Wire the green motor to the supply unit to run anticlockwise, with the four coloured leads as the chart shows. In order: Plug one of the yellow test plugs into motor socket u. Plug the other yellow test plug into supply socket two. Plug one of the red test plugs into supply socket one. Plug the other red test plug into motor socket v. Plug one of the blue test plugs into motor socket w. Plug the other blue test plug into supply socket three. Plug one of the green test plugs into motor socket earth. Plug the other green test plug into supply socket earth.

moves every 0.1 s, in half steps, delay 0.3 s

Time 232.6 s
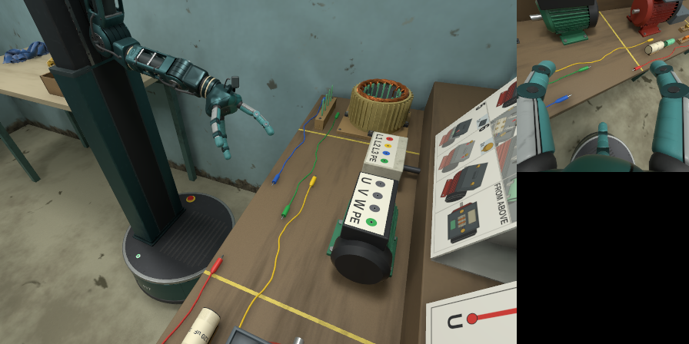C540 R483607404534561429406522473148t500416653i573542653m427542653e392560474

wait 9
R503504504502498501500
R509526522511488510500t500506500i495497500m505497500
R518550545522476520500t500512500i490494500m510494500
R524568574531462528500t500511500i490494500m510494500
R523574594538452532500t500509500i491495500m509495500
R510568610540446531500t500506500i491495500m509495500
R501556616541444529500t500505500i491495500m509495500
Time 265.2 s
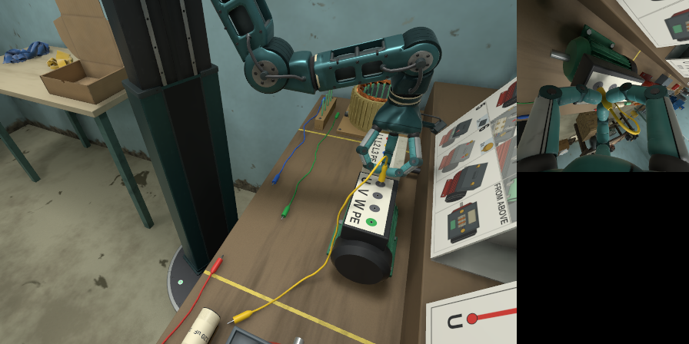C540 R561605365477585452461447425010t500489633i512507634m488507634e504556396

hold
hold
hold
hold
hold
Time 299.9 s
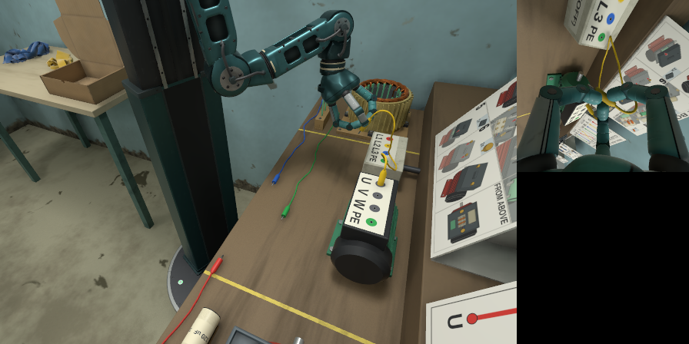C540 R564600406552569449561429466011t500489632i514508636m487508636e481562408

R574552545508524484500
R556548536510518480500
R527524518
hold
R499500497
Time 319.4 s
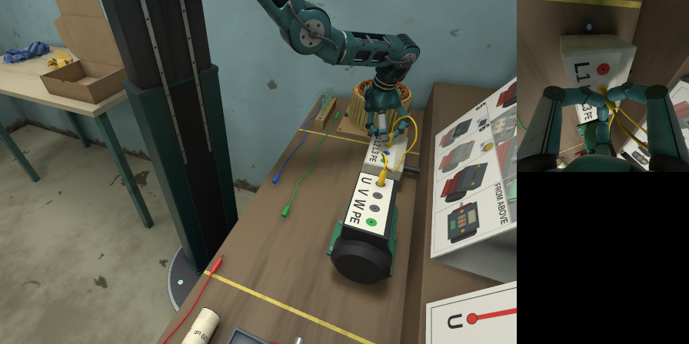C540 R588625425523591466553459425008t500494630i514508636m487507635e523544417

hold
hold
hold
hold
hold
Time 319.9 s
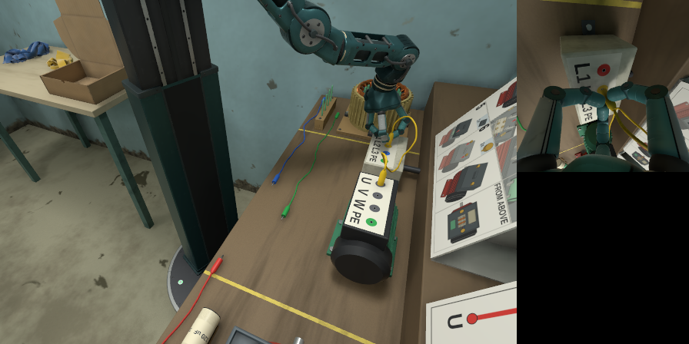C540 R588625425523591466553459426008t500494629i514508636m487507635e523544417

R500500500
hold
Ri484491487
hold
hold
R500500500
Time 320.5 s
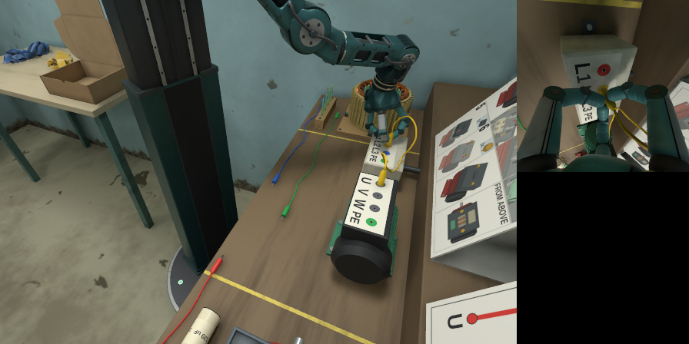C540 R588625425523591466553459426008t500494629i514508636m487507635e523544417

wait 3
Rt500498501i487492489m512493491
Rt500493504i493496495m505497496
Rt500489506i500500499m499501500
Rt500490506i502501500m497502501
hold
Rm497502502
R501498498508510502500m499501501
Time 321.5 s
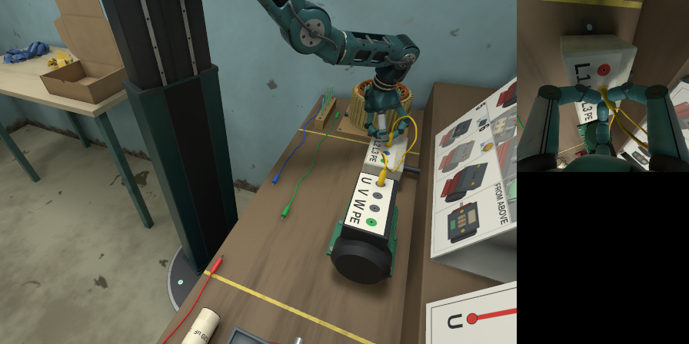C540 R588625425523591466553459426014t500486634i514508636m487508635e523544417

R503496495518524504500
R504496491523534507500
R506496492524538510500
R505496494524538510500
R505496494525536508500
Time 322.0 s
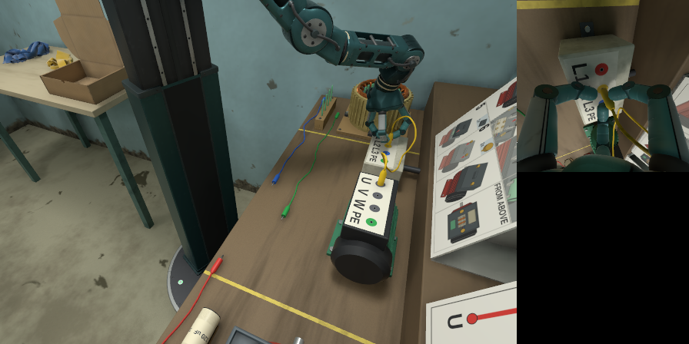C540 R588625424518594471545466417020t500482637i516509636m484509637e524544416

R504496493525536508500
R504496493525536508500t500501500i499499500m501499500
R503498495518526504500t500505500i496498500m505497500
R502498496508512502500
R500500500t500505500i496498500m505497500
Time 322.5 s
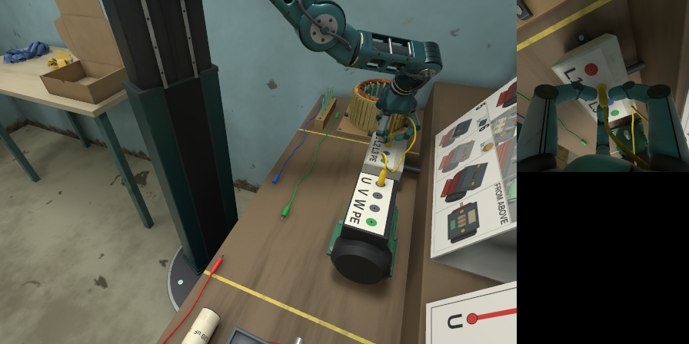C540 R589624423503599489516489402020t500482637i516509636m484509637e529541409

Rt500499500i496497500m502499500
Ri496497500m500500499
Ri498499500
Rt500506497i495497496m507496495
Rt500511493i489494490m514492490
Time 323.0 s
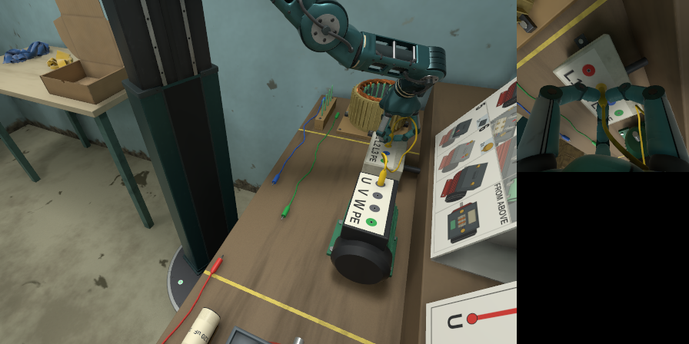C540 R590623423500600495508495400011t500486637i511506637m488507638e530540407

Rt500512492i487493488m516491488
Ri488493489
hold
Ri488493490
R500500500
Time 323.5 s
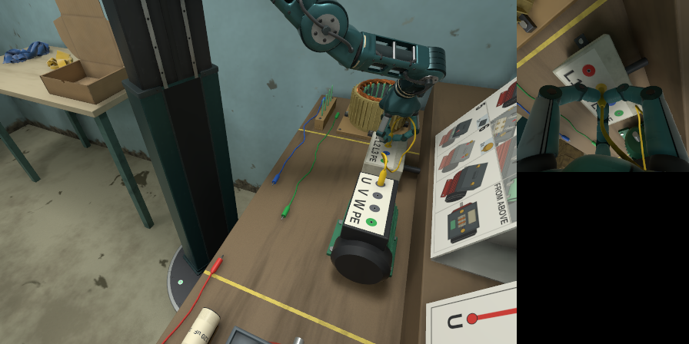C540 R590624423500600495508495400008t500487636i509505636m489506636e529540407

R500500504
R498506504
R498514504
R497522501t500512492i486492489m516491488
R495526502t500513491i485491487m518490486
R495528502t500514490i483490485m520489483
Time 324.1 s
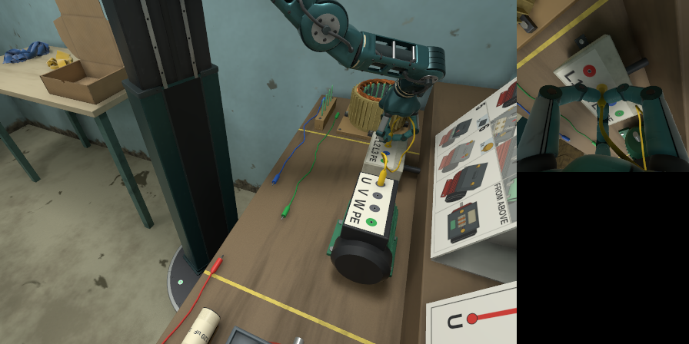C540 R590624423501600495508494400008t500487636i509505635m489506636e530540407

R495528502
Ri483490484
R495522502
hold
hold
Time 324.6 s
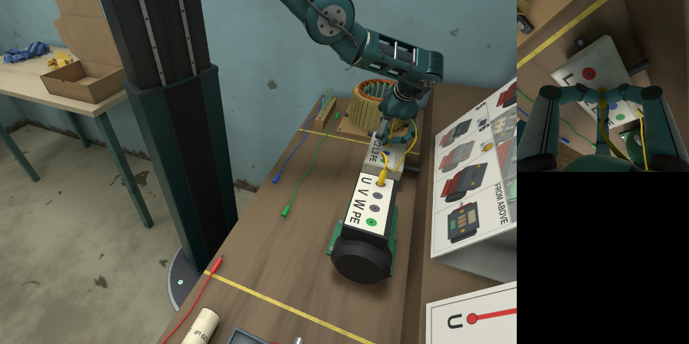C540 R590626423501600495508495400008t500488635i510506635m488507636e533536407

R497508501t500513492i484491487m518489486
R498496499t500506497i492495495m509495495
R498496499t500500499i499500500m501500500
Rt500499499i501500499m499500499
Rt500498499i502501499m499501499
